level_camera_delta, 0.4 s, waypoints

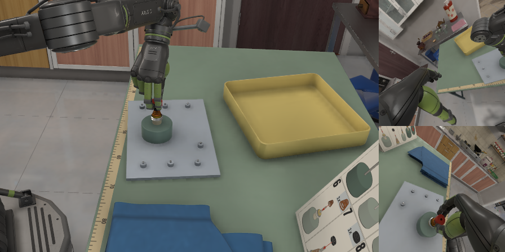R -56 564 870, 1 100 1, -22 1 -98, 20, tips 14 27 124, 23 61 125, 6 62 125, -10 43 56, -22 42 51. L -243 354 1133, 0 100 0, -93 0 -36, 96, tips 15 12 123, 21 -106 124, 4 -106 125, -13 -107 122, -28 -104 102. Base. Camera 674, 2 59 81, 100 -4 0

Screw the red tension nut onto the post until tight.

R501502498500498500485t502504499i500499500m500498500r500500500l501500501 L500500500 B500500500
